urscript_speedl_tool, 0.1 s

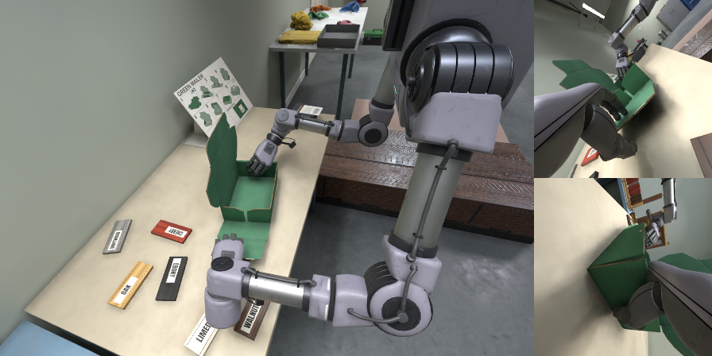R -96 693 768, -62 79 -3, -12 -13 -98, 3, tips 16 35 124, 21 53 124, 5 54 125, -12 56 122, -30 58 109. L -146 672 390, -22 87 44, -12 42 -90, 47, tips 15 -16 124, 23 -78 125, 5 -78 125, -14 -78 122, -35 -79 110. Base. Camera 714, -5 68 73, 100 7 0

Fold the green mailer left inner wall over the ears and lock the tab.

speedl(in_tool([0.000, 0.000, 0.000, 0.00, 0.00, 0.00]), a=5) # right
rq_move(255) # right
set_thumb([0.000, 0.000, 0.000]) # right
set_index([0.000, 0.000, 0.000]) # right
set_middle([0.000, 0.000, 0.000]) # right
set_ring([0.000, 0.000, 0.000]) # right
set_little([0.000, 0.000, 0.000]) # right
speedl(in_tool([0.020, -0.075, 0.039, -0.01, -0.02, -0.04]), a=5) # left
rq_move(130) # left
set_thumb([0.000, 0.000, 0.000]) # left
set_index([0.000, 0.000, 0.000]) # left
set_middle([0.000, 0.000, 0.000]) # left
set_ring([0.000, 0.000, 0.000]) # left
set_little([0.000, 0.000, 0.000]) # left
set_base([0.000, 0.000, 0.00])
